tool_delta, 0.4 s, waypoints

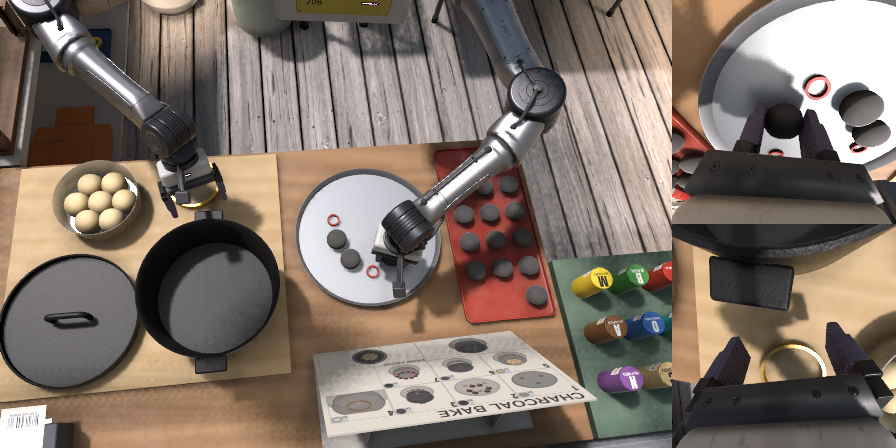R -227 987 438, 17 91 -38, -92 0 -40, 94. L 185 1039 342, 0 100 0, -97 0 24, 42. Base. Camera 1075, 6 93 37, 100 -6 0

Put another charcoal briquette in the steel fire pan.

R500499499 L503501512500500500491 B499500500
